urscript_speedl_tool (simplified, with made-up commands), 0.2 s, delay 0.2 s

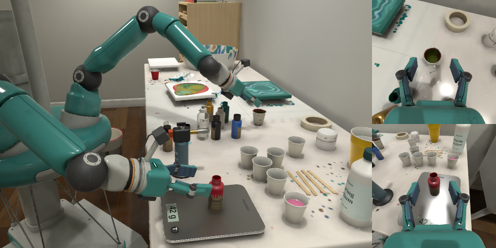R 24 365 520, 86 34 37, 39 0 -92, 64. L 247 364 1034, 73 62 31, 39 0 -92, 71. Camera 473, 0 41 91, 100 1 0

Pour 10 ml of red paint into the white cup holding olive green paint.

right: speedl(in_tool([0.000, 0.000, 0.000, 0.00, 0.00, 0.00]), a=5)
right: rq_move(85)
left: speedl(in_tool([-0.007, 0.002, 0.001, 0.00, 0.00, 0.00]), a=5)
left: rq_move(67)
